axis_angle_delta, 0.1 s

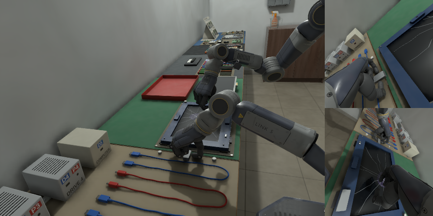R 484 -71 36, -2 -6 -100, 40 92 -7, 12, tips 17 27 106, 18 64 107, 6 44 74, -10 40 66, -21 39 60. L 509 218 -5, 0 0 -100, -100 0 0, 16, tips 17 -25 107, 18 -67 108, 7 -45 63, -10 -43 57, -22 -41 52. Base. Camera 355 759 444, 34 -84 -42, -94 -33 -10

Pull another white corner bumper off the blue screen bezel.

right position: 4.3 -3.1 0.0; rotation: 0.15 -0.09 -0.98 6.1; gripper: 1.0; thumb: 0.0 0.2 -0.1; index: 0.0 -0.2 -0.1; middle: 0.0 0.0 -0.1; ring: 0.0 0.0 -0.1; little: 0.1 0.0 -0.1
left position: 0.0 0.0 1.7; gripper: 1.9; thumb: -0.1 0.2 -0.1; index: -0.1 -0.4 0.0; middle: 0.0 0.1 0.8; ring: 0.0 0.2 0.7; little: 0.1 0.2 0.6
